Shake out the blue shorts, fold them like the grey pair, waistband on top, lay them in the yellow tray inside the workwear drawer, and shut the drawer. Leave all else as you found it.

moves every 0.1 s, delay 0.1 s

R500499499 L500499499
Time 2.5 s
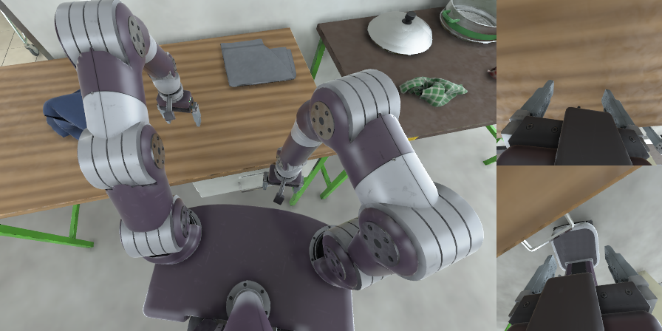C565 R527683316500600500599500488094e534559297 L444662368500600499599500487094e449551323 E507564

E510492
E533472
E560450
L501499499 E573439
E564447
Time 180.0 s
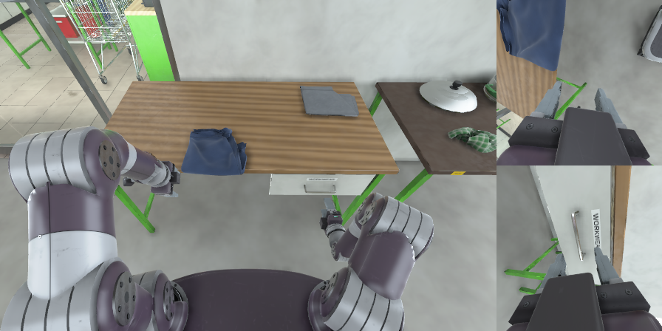C552 R583717366502528596500404528057e584632311 L436663356500592539499539408065e445554292 E500552

hold
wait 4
R500500500
hold
hold
R500499501501500500486
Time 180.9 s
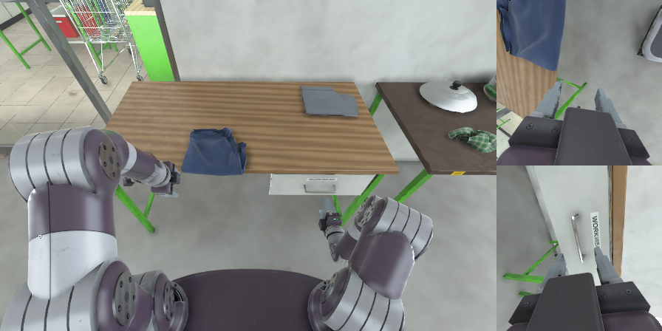C552 R583717366501527596500404527057e584633311 L436663356500592539499539408065e445554292 E500552

R501503506502500500500
R502506513502500500500
R503508518503500501500
R503508520503500501500
R503508521503500500500
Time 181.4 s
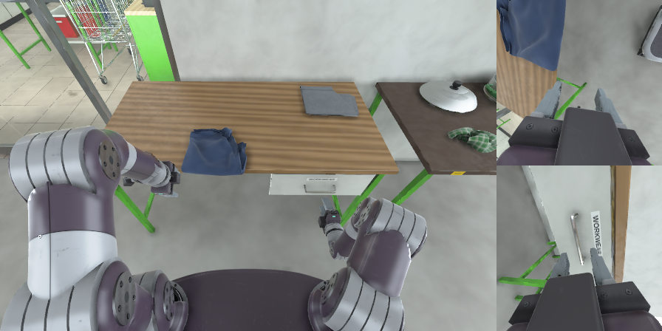C552 R584719371501524597501403524043e582637312 L436663356500592539499539408065e445554292 E500552

R503507522503500500500
R502507523503500500500
R502505523
R501504522
R500503522
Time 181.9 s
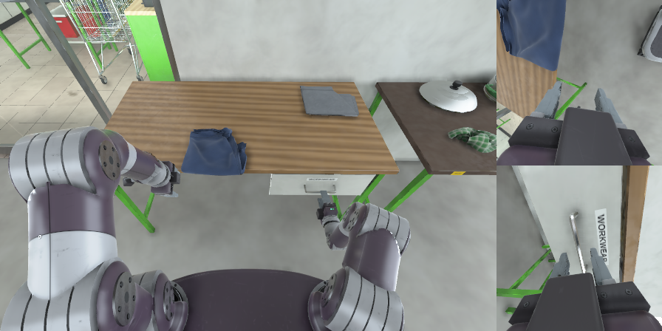C552 R586723384500518598501402518043e578646314 L436663356500592539499539408065e445554292 E500552

R499503521
R499502518
R500500510
R500499503
hold
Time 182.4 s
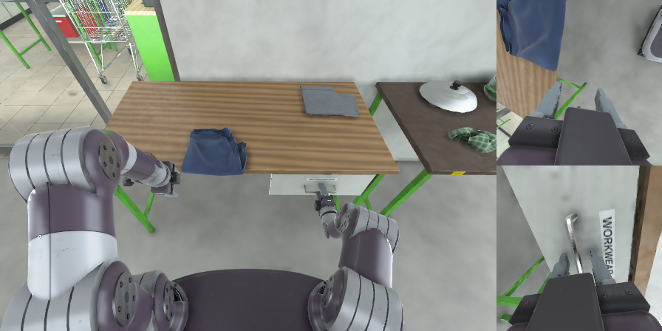C552 R586725394500518598501402518043e575650316 L436663356500592539499539408065e445554291 E500552

hold
R499499499500500500460
R499499500500500500460
R499499500500500500468
R500498500
hold
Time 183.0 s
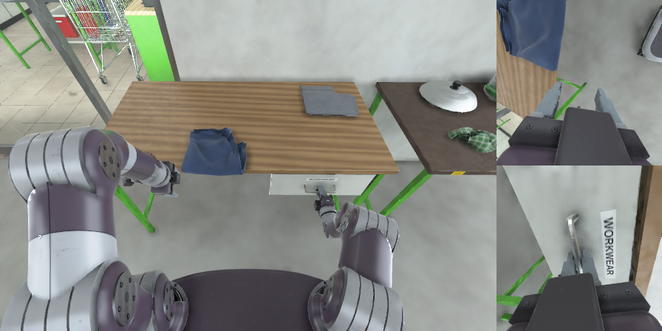C552 R586725394501519598500402519015e575650316 L436663356500592539499539408065e445554292 E500552

hold
R500498492
R500498483
R500498476
R500498475
R500498475
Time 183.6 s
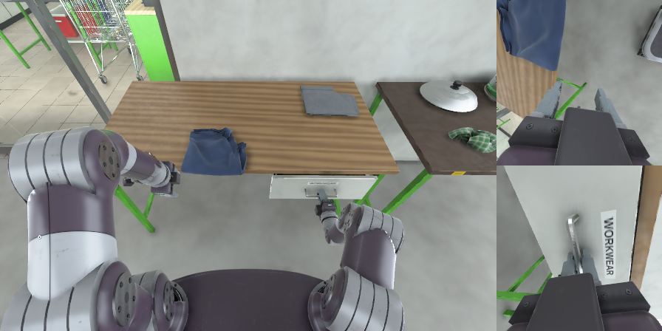C552 R586725385501519598500402519015e577648313 L436663355500592539499539408065e445554291 E500552

R500498474
R500497473
R500497472
R500497472
R500497472501501501500
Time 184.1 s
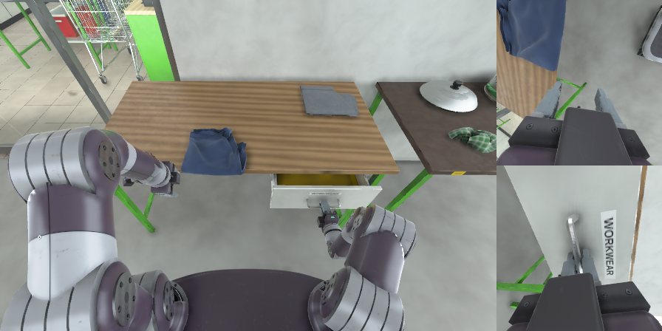C552 R585726371500519598500402519015e582646308 L436663355500592539499539408065e445554291 E500552

R500497471
R500497471
R500497471
R500497471
R500497471
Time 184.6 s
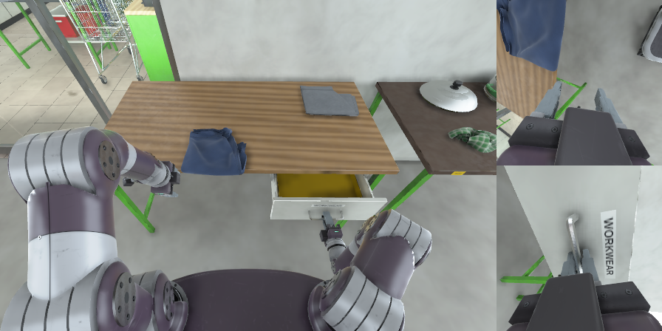C552 R585726358500519598500402519015e586646302 L436663355500592539499539408065e445554291 E500552

R500497471
R500497471
R500497472
R499497473
R499497474
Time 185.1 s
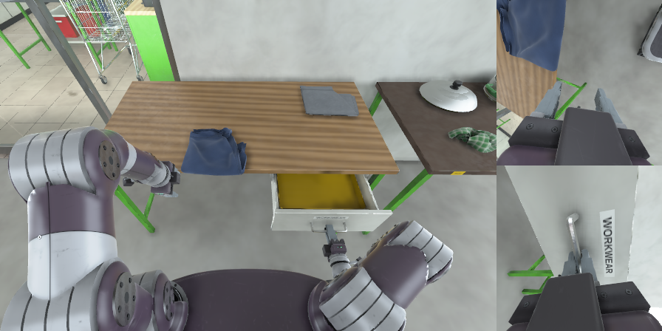C552 R585726342501519598500402519011e593647289 L436663355500592539499539408065e445554291 E500552

R499498475
R499497476
R499497477501501501500
R499497480
R499497488
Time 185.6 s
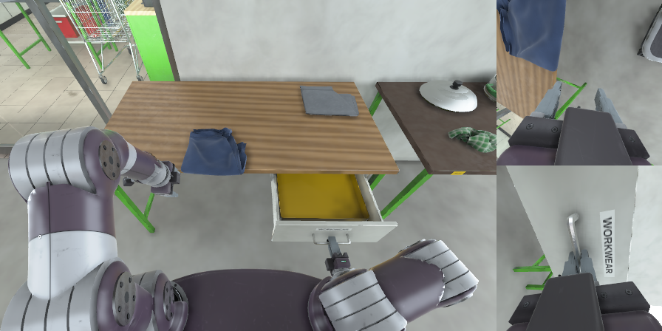C552 R585726330500519598499402519011e598648276 L436663356500592539499539408065e444554291 E500552

R499497495
hold
hold
R499497493
R499498487
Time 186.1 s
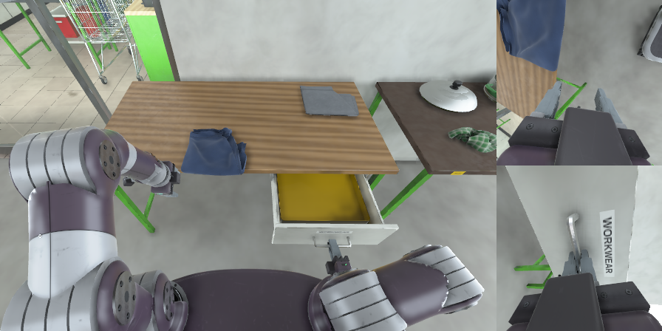C552 R585726329500519598500402519011e598648275 L436663356500592539499539408065e444554292 E500552

R499498483
R499498482
R499498482
R499498482
R499499482
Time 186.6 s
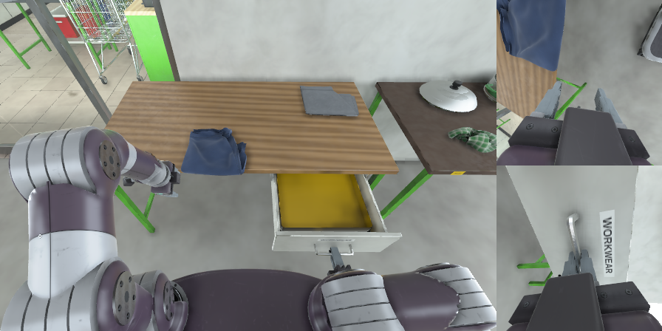C552 R585726319500519598499402519011e600648262 L436663356500592539499539408065e444554292 E500552

R499499482
R500499482
R500499483
R500499485
R500499487
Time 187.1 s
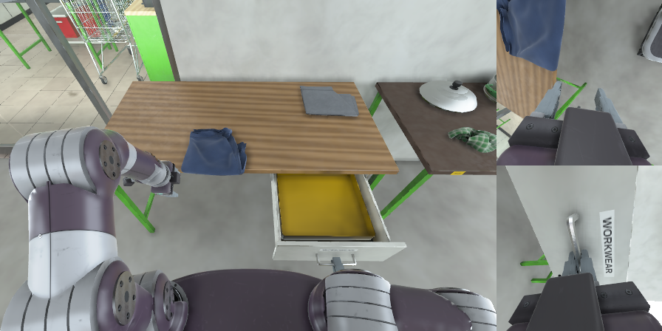C552 R585726310500519598499402519011e599649251 L436663356500592539499539408065e445554292 E500552

R500499492
hold
hold
hold
R500499495501501501505
R500499491
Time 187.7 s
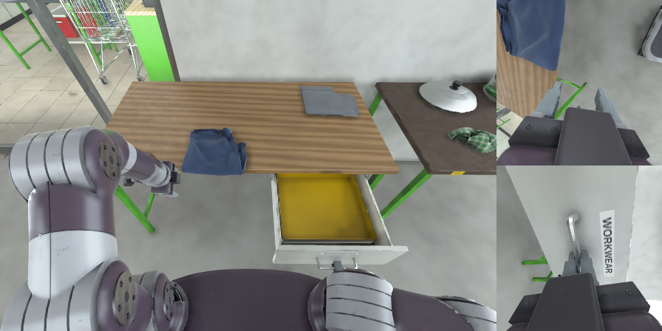C552 R585726308500519598499402519011e598649246 L436663356500592539499539408065e445554292 E500552

R500500489
R500500489
R500500488
R500500488
R500500487
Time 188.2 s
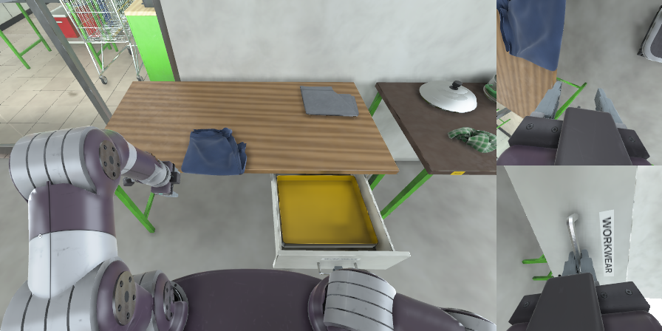C552 R585726302500518598500402518011e597649240 L436663356500592539499539408065e445554292 E500552

R500500487
R500500487
R500500488
R500500488
R500500487
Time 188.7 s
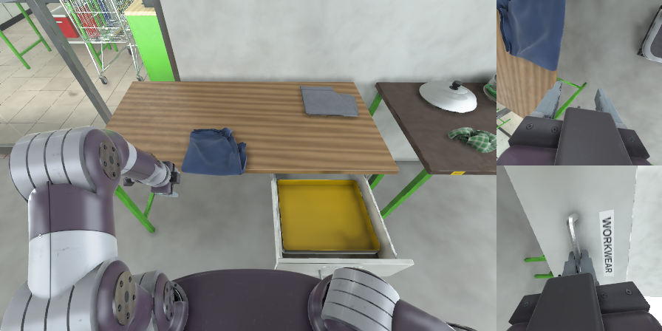C552 R584726295501518598500402518011e594648231 L436663356500592539499539408065e445554292 E500552

R501500488
R501500489
R501500489
R501500490
R501500494
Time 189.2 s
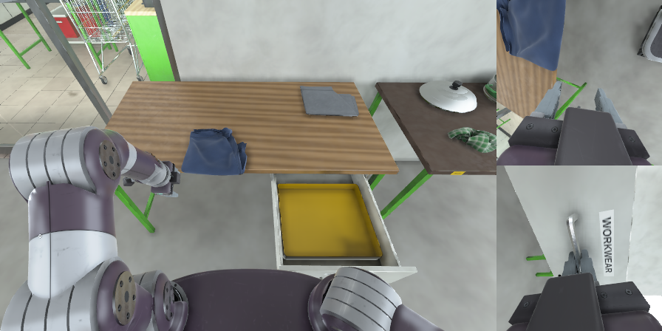C552 R584726289501518598500402518011e591648225 L436663356500592539499539408065e445554292 E500552

hold
hold
R501500499500500501531
hold
hold
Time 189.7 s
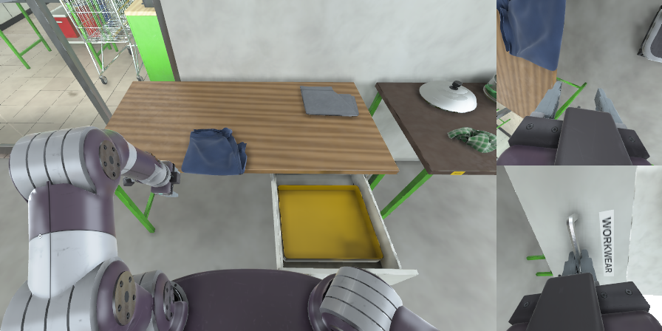C552 R585726288501518598500402518025e591648225 L436663356500592539499539408065e445554292 E500552

hold
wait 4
R500499501
hold
R499499501
hold
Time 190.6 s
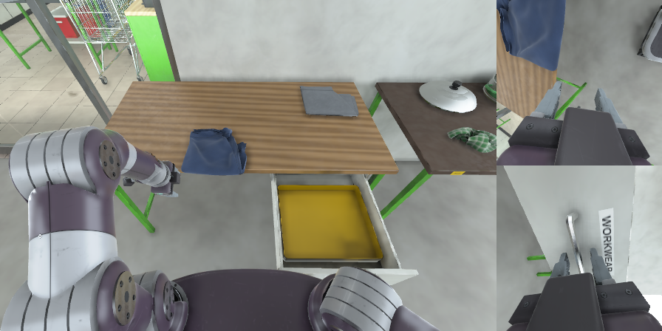C552 R585726288500518598501402518042e591648225 L436663356500592539499539408065e445554292 E500552

hold
R515500488
R530500476
R535499473
R532499476
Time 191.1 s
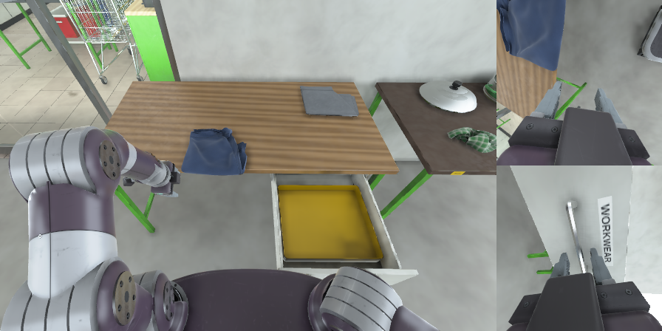C552 R591726283500518598501402518042e593647224 L436663356500592539499539408065e445554292 E500552

R528498481
R524496485
R519490490
R514482495
R512467499
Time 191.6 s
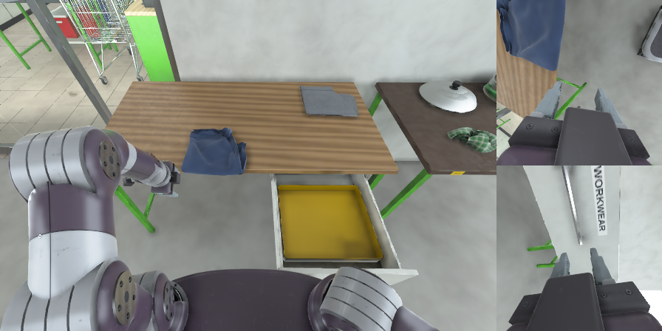C552 R606723273500518598501402518042e597644222 L436663356500592539499539408065e445554292 E500552

R510455502500500500505
R507451505499500500500
R503452507498500500500
R500453512497500500500
R497454516495500500500
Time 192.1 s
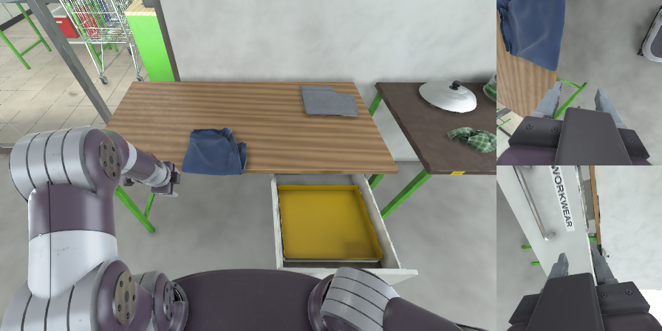C552 R610703275501521598501402521047e602623222 L436663356500592539499539408065e445554292 E500552

R495456521495499500500
R493461524495499500509
R492469528496499500500
R491476531497500500500
R491480538498500500500
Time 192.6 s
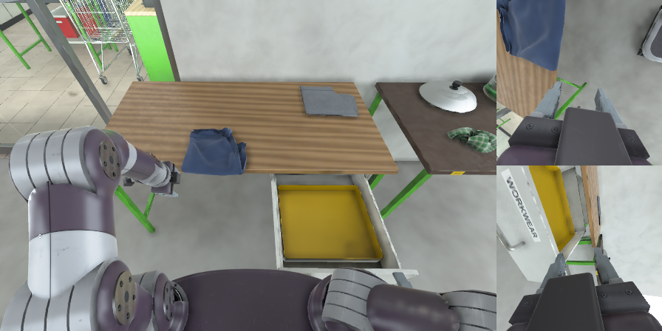C552 R607681288501532595501405532056e604593235 L436663356500592539499539408065e445554292 E500552

R489482544499500500500
R486485549499499500500
R484487550499500500500
R481490548499500500500
R478493544499500500510
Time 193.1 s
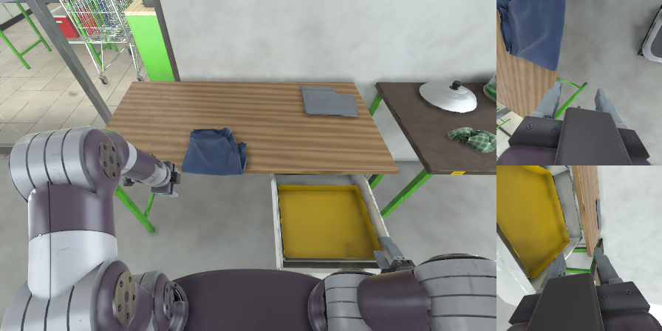C552 R601673313501535594501406535056e603584260 L436663356500592539499539408065e445554292 E500552

R474496538
R473498530
R482499516
R493499505500500499500
hold
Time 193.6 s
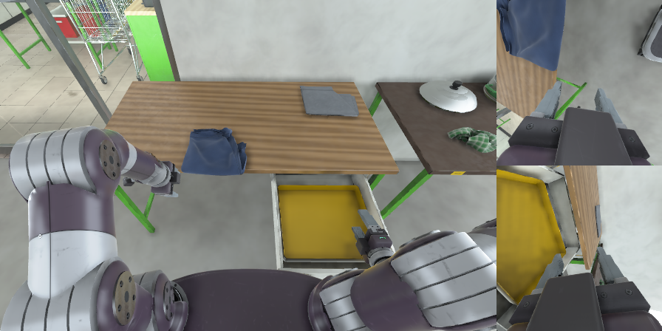C552 R591671328501535594501406535066e598583275 L436663356500592539499539408065e445554292 E500552

hold
hold
hold
R499500499
hold
R499499499
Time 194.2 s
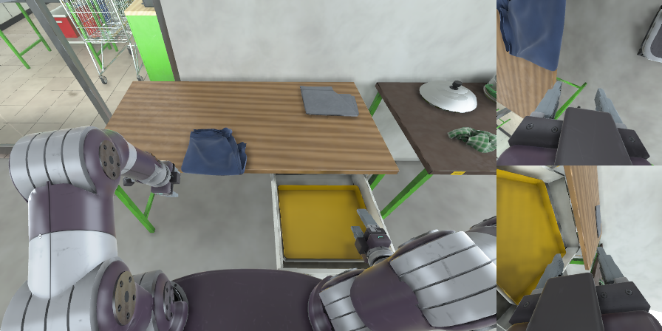C552 R591672328501535594500406535066e598583275 L436663356500592539499539408065e445554292 E500552

hold
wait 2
R485500512e494503520
R470501524501500500500e484506540
R461502529
R459502529
